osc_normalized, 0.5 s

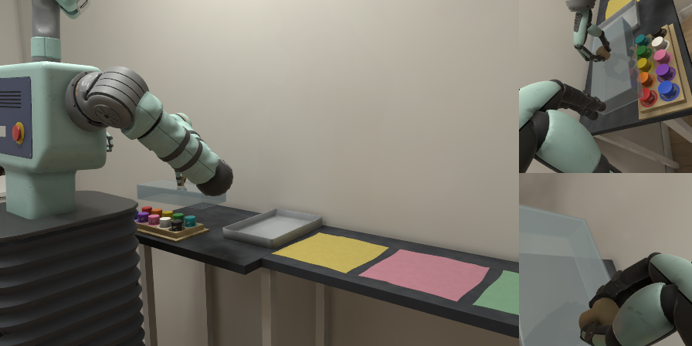R 437 52 137, 1 1 -100, 75 66 1, 14, tips 12 24 104, 19 50 105, 3 51 105. L 301 312 233, 0 0 -100, -58 82 0, 81, tips 13 10 103, 18 -89 104, 3 -90 105. Base. Camera -512 -1113 429, 74 65 -18, 66 -75 -2

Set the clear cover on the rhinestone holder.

[-0.348, -0.015, -0.005, -0.007, -0.005, -0.048, 1.00, 0.000, 0.000, 0.000, 0.000, 0.000, 0.000, 0.000, 0.000, 0.000, 0.000, 0.000, 0.000, 0.000, 0.000, 0.000, -1.00, 0.000, 0.000, 0.000, 0.000, 0.000, 0.000, 0.000, 0.000, 0.000, 0.000, 0.000, 0.000]
